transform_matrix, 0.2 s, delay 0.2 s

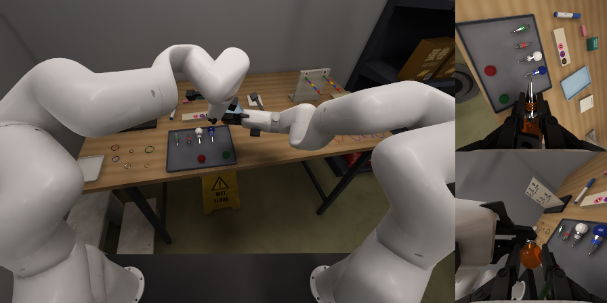R 548 -11 180, 17 98 -3, 57 -13 -81, 33. L 551 46 197, 37 25 -89, 93 -15 34, 19. Camera -24 0 644, 66 0 -75, -1 -100 0
right matrix: 0.806 0.567 0.171 0.548 -0.120 -0.126 0.985 -0.011 0.580 -0.814 -0.034 0.180; gripper: 0.033
left matrix: 0.049 0.928 0.370 0.551 0.956 -0.151 0.252 0.046 0.290 0.341 -0.894 0.197; gripper: 0.019

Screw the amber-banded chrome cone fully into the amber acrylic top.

right matrix: 0.901 -0.401 0.169 0.548 -0.168 0.039 0.985 -0.011 -0.401 -0.915 -0.032 0.179; gripper: 0.023
left matrix: 0.053 0.927 0.371 0.550 0.955 -0.155 0.251 0.045 0.291 0.342 -0.894 0.197; gripper: 0.000
